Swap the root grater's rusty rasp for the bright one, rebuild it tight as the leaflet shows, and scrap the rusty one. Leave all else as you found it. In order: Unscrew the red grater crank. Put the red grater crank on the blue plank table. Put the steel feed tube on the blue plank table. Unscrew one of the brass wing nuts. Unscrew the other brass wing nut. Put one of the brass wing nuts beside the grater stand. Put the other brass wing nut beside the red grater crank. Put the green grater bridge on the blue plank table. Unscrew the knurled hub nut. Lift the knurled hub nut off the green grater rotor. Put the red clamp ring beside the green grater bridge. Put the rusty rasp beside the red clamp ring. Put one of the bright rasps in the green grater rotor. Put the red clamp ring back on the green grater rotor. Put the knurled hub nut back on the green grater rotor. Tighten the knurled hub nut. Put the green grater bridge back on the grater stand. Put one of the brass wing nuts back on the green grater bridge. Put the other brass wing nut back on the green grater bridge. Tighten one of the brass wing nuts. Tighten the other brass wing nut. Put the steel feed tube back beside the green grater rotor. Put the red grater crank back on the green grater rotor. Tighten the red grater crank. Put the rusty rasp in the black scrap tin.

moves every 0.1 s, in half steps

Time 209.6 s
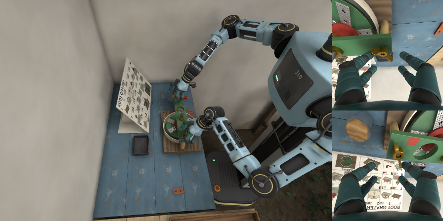C552 R511699434452587489523500403053t518467631i519536631m481533631r481467631e588619488 L522698365450587502497500400053t518533631i519464631m481467631r481533631e585656296

Ri500495499
Ri500495499 Li500504499
Ri500495499 L504500498
R497498503i500495500 L510498498i500504500
R494498508i500495500 L517498495
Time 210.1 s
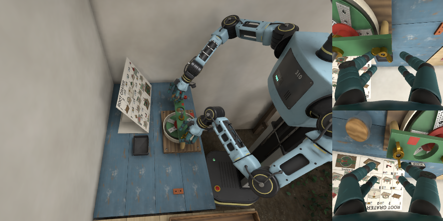C552 R510699434452587489523500403051t518467631i519534631m481533631r481467631e588619488 L523699365450587501497500400051t518533631i519466631m481467631r481533631e585656296

R488498521 L526498487i500504500
R485498534 L530500476
R493498546 L524500461
R506498549 L512500450
R527498543 L492500450
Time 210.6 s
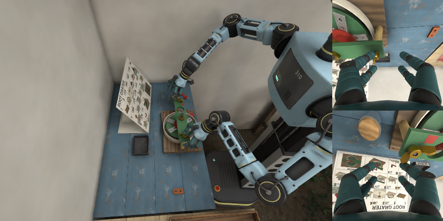C552 R509698442452587489523500403050t518467631i519533631m481533631r481467631e590618489 L527699359450587502497500400050t518533631i519467631m481467631r481533631e588656290

R542500531i500496499e533484527 L475500454
R551500513 L460500467
R552500496 L450498480
R550500476i500499500 L446498497
R543502460i500501500 L444498511i500503500
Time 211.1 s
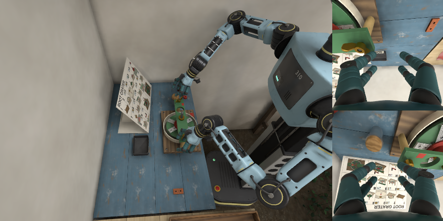C552 R519698443451587489523500403044t518467631i519528630m481533631r481467631e597616494 L517699354450587501497500400047t518533631i519469631m481467631r481533631e586654288

R529500449i500503501 L456498529
R517500441i500505501 L471498541i500499500
R497500446i500506501 L495500547i500497501
R480500452i500507501 L512500549i500496501
R461498468i500507501 L530500542i500495501
